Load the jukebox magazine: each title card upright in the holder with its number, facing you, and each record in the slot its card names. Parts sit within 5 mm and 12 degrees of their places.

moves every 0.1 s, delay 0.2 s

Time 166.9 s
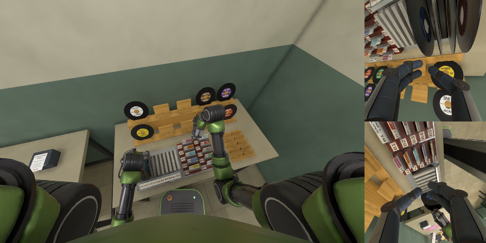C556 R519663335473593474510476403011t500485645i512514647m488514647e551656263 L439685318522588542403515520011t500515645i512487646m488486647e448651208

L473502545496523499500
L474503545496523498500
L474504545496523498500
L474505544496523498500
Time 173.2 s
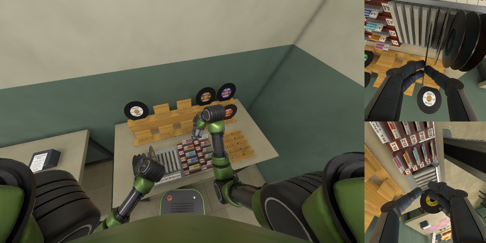C556 R519663335473593474510476403011t500485645i512514647m488514647e552656263 L454683301500585552405516474000t500506645i512493646m488492647e420648210

hold
hold
L500499499
hold
L499500499501500502500
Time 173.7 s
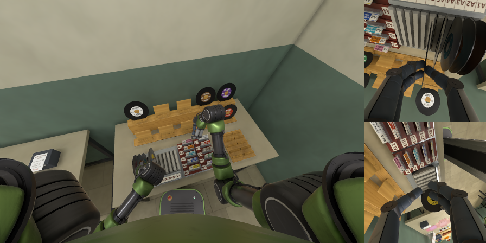C556 R519663335473593474510476403011t500485645i512514647m488514647e552656263 L454684299500586551405516474000t500506645i512493646m488492647e418647209

L497502499503500504500
L497505499503500505500
L498508498502500504500
L501513497501500503500
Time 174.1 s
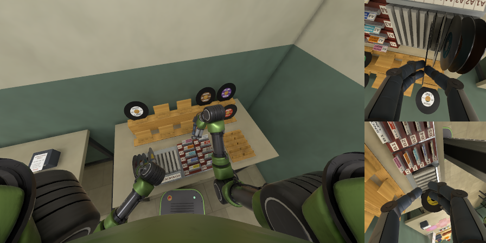C556 R519663335473593474510476403011t500485645i512514647m488514647e552656263 L454684300498585553405514474000t500506645i512493646m488492647e417647209

L503519496500500503500
L505524496
L506526496499501502500m500515493
L506525497
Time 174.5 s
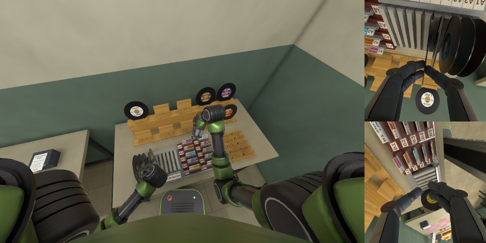C556 R519663335473593474510476403011t500485645i512514647m488514647e552656263 L454689299495584554404510474000t500506645i512493646m488492647e415646210

L504522498
L502515499
L501508499
hold
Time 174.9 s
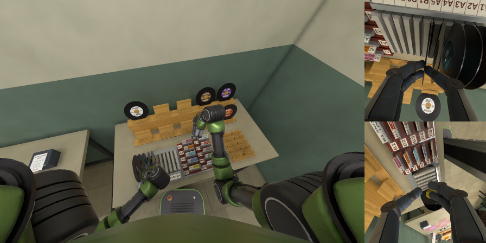C556 R519663335473593474510476403011t500485645i512514647m488514647e552656263 L455698298494585553404509475000t500506645i512493646m488492647e415647213

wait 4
L501500499
hold
hold
L501500499t500493497i500506498m500508497
Lt500499500i500501500m500501500
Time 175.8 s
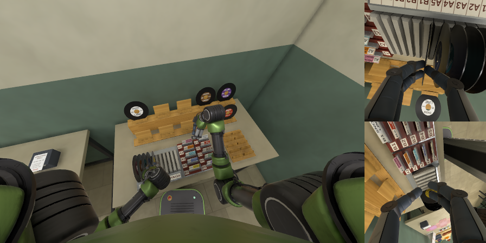C556 R519663335473593474510476403011t500485645i512514647m488514647e552656263 L455699299494585553404509475000t500506645i512493646m488492647e415647213

L502500499t500501500i500499500m500499500
L502500499t500503500i500497500m500497500
L502500500t500504499i500496499m500496499
L502499500t500507500i500494500m500495500
L502495498t500506500i500496500m500497500
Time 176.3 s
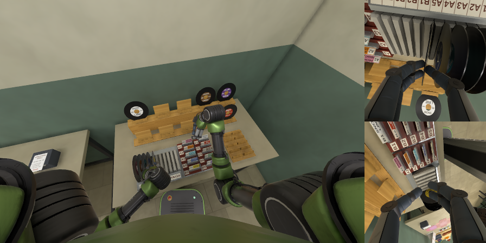C556 R519663335473593474510476403011t500485645i512514647m488514647e552656263 L456699299494585553404509475001t500508646i512491646m488490647e415647213

L502490497i500498501
L501485498
L500481502500501500500
L497476512500504500500
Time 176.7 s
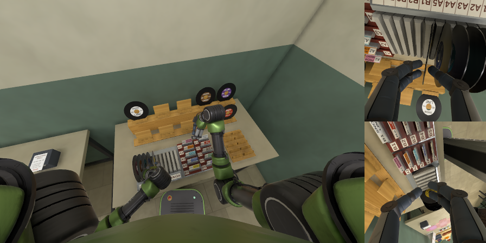C556 R519663335473593474510476403011t500485645i512514647m488514647e552656263 L456698299494585553404509475011t500515645i512486646m488486647e415647214

L493472523499507499500
L488468535499512498500
L483464543498517498500
L479464548498521498500
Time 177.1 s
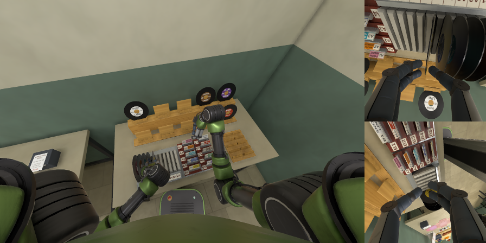C556 R519663335473593474510476403011t500485645i512514647m488514647e552656263 L456691302496585552403509478012t500515645i512486647m488486647e418648212

L476465549498523497500
L474467550498523497500
L472469550498523497500
L469470551497523498500
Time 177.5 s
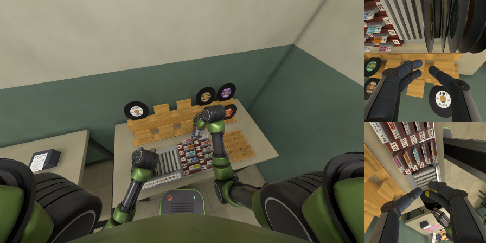C556 R519663335473593474510476403011t500485645i512514647m488514647e552656263 L450680317511587548401513500012t500515645i512486647m488486647e435651212

L467472552497524498500
L466473553497524498500
L465475553497524498500
L464477553497524498500
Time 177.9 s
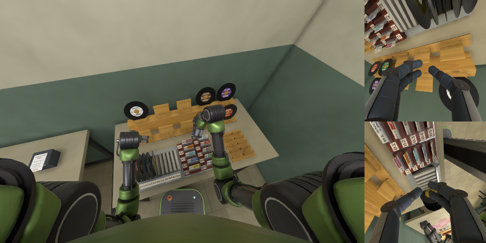C556 R519663335473593474510476403011t500485645i512514647m488514647e552656262 L439669337528588538406518529012t500515645i512486647m488486647e446657238

L463479553497524498500
L463481553497524499500
L463483554497523499500
L464486554497523499500
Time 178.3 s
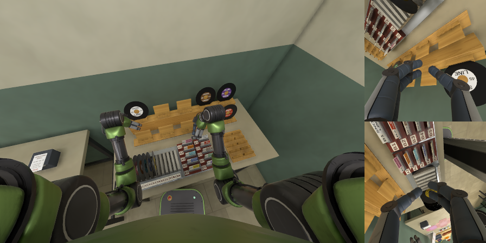C556 R519663334473593474510476403011t500485645i512514647m488514647e552656262 L427661355540588525418522553012t500515645i512486647m488486647e438654265

L465488554497523499500
L467492553497523499500
L469495552497523500500
L471500553498522500500
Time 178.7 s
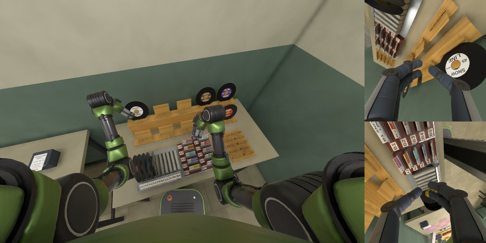C556 R519663334473593474510476403011t500485645i512514647m488514647e552656262 L415657373546588509437526573012t500515645i512486647m488486647e427644288

L474504552498521500500
L480511546499517500500
L487516536500512500500
L495519522500507500500
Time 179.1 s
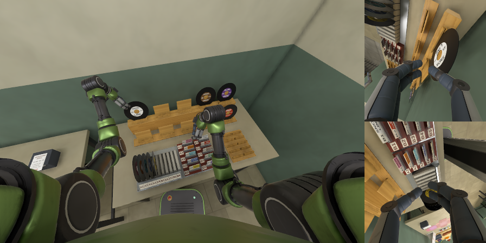C556 R519663334473593474510476403011t500485645i512514647m488514647e552656261 L405657391548588493458530586012t500515645i512486647m488486647e418627306

L502519509
L505517500
L506514497
hold
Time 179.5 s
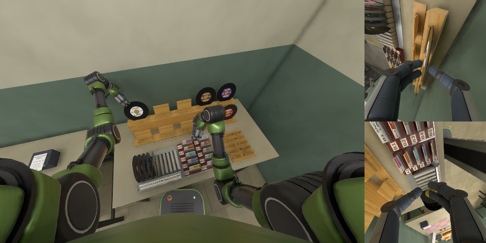C556 R519663334473593474510476403011t500485645i512514647m488514647e552656261 L403663399547587488466531589012t500515645i512486647m488486647e416621310

L503504498
hold
hold
hold
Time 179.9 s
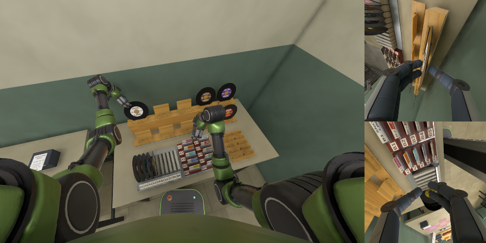C556 R519663334473593474510476403011t500485645i512514647m488514647e552656262 L404667399547587488466530589012t500515645i512486647m488486647e417623310

hold
hold
hold
L502498498
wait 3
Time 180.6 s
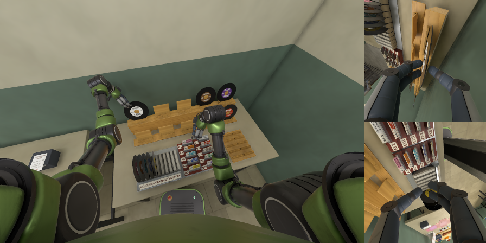C556 R519663334473593474510476403011t500485645i512514647m488514647e552656261 L404667398547588489466530589012t500515645i512486647m488486647e417623310

Lt500496500i500505500m500505500
Lt500495500i500506500m500506500
L501498499t500495500i500506500m500506500
Lt500495500i500506500m500506500
Lt500495500i500505500m500505500
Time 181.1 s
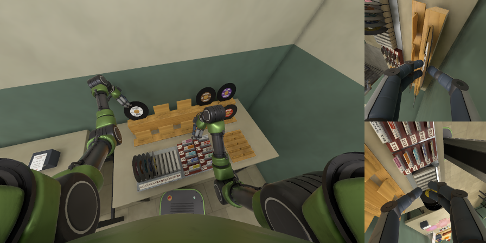C556 R519663334473593474510476403011t500485645i512514647m488514647e552656261 L404666398547588488466530589006t500512646i512489647m488489647e417623310

L501494500t500497499i500503499m500504499
L501488501t500491495i500507496m500509495
L500480502t500484491i500512493m500514492
L500476500t500482490i500513493m500516491
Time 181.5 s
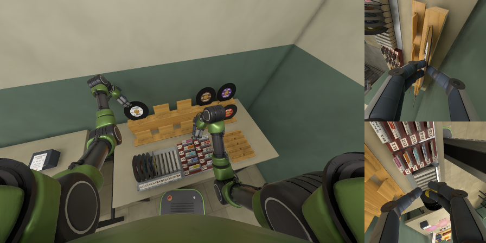C556 R519663334473593474510476403011t500485645i512514647m488514647e552656261 L404666399547587488466530589000t500509646i512494647m488492648e417622310

L501475491501497501500m500516492
L501479478501494501500
L498488461502488501500
L493497447502483501500
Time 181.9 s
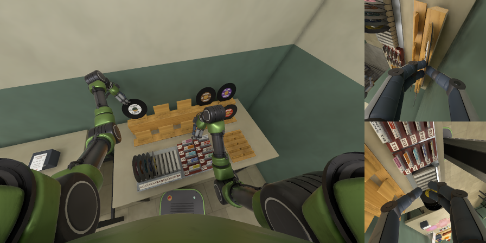C556 R519663334473593474510476403011t500485645i512514647m488514647e552656261 L404658398547588490464530588000t500508644i512495646m488493647e417624309

L486506437503479501500
L481512434503478502500
L477517433503478502500
L475519434502478502500
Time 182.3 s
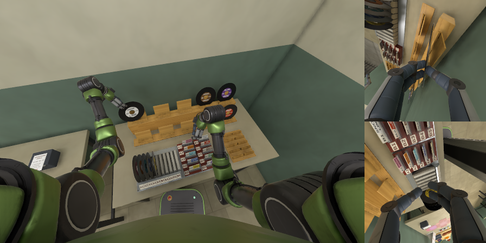C556 R519663334473593474510476403011t500485645i512514647m488514647e552656261 L400658381546589502447526581000t500507644i512494646m488493647e420639292

L474520435502478501500
L474520436502477502500
L475520436502477502500
L477518436502478502500
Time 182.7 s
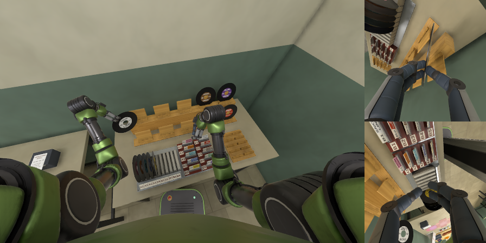C556 R519663334473593474510476403011t500485645i512514647m488514647e552656262 L393664363542589515429522567000t500507644i512494646m488493647e424648277

L481513441502481502500
L486509449502486501500
L491505462501491501500
L495503474
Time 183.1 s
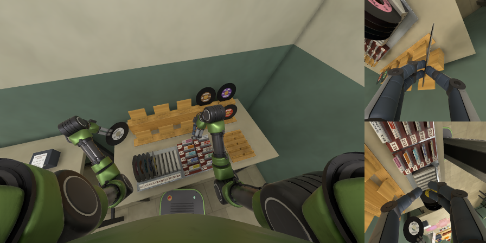C556 R519663334473593474510476403011t500485645i512514647m488514647e552656262 L383670340534589529413519545000t500507644i512494646m488493647e433656257

L497501487
L499500494
hold
hold
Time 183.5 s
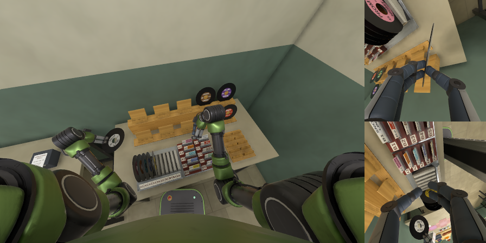C556 R519663335473593474510476403011t500485645i512514647m488514647e552656262 L381672332532589531410518540000t500507644i512494646m488493647e435656253

hold
B501498500
B502491499
L502499499 B504482497
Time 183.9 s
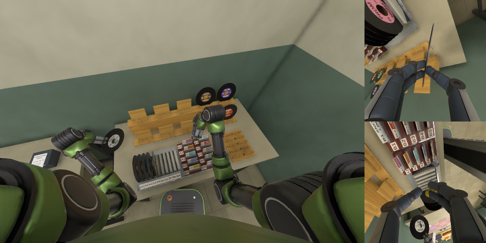C556 R519663334473593474510476403011t500485645i512514647m488514647e552656262 L381672331532589531410518540000t500507644i512494646m488493647e435656253

B507472496
B510463495
B512455494
B513448493
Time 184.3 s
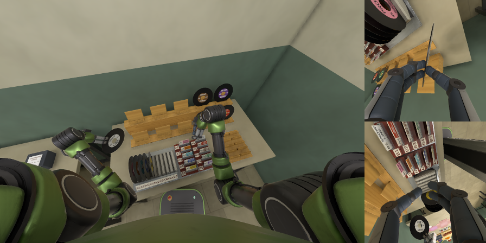C556 R520663335473593474510476403011t500485645i512514647m488514647e554656263 L383672332532589531410518540000t500507644i512494646m488493647e438656254

B514442492
B516437491
B517434491
B517432491
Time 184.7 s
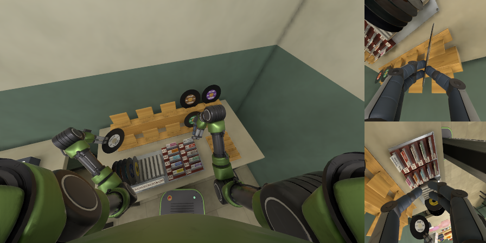C556 R519663335473593474510476403011t500485645i512514647m488514647e553656262 L382672331532589531410518540000t500507644i512494646m488493647e436656253

B517432491
B517432490
B517434491
B516438491
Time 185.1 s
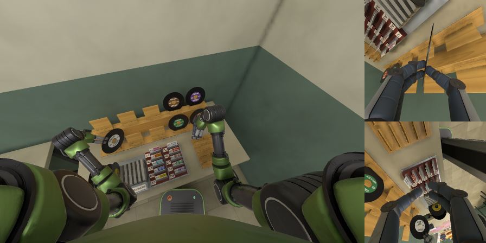C556 R519663334473593474510476403011t500485645i512514647m488514647e548656261 L381672331532590531410518540000t500507644i512494646m488493647e431656252

B514443492
B513449493
L498500498 B511456494
B509464495
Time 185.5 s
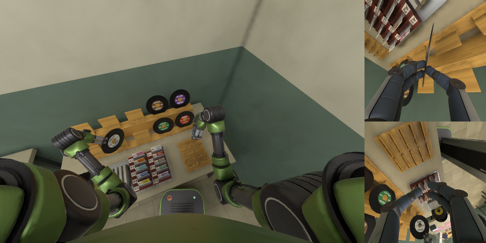C556 R518663334472593474510476403011t500485645i512514647m488514647e551656262 L381671331532590531410518540000t500507644i512494646m488493647e434656252

B507473496
B505482498
B502491499
hold
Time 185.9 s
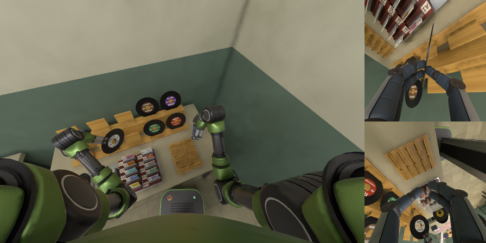C556 R518663334472593474510476403011t500485645i512514647m488514647e550656262 L380671331532590531410518540000t500507644i512494646m488493647e433656253

hold
hold
hold
Lt500484492m500517491
